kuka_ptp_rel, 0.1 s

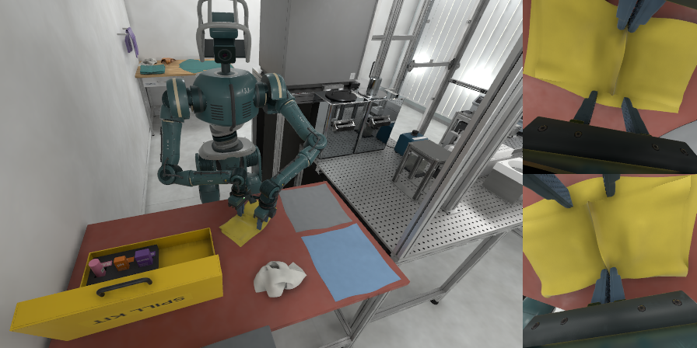R joints 29 15 -65 100 32 -97 26, 339 -20 14, 2 2 -100, 64 -76 0, 4. L joints 62 22 -93 83 70 -72 -76, 429 57 17, -7 -7 -99, -64 77 -1, 44. Torso joints 480. Base. Camera 1117 -199 843, -75 26 -60, 30 95 4

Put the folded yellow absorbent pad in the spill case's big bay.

R: PTP_REL {A1 0.01, A2 -0.01, A3 0.01, A4 -0.05, A5 0.02, A6 0.02, A7 -0.03}
R: GRIP(6.3)
L: PTP_REL {A1 -0.12, A2 -0.14, A3 -0.03, A4 -0.33, A5 -0.03, A6 0.13, A7 -0.15}
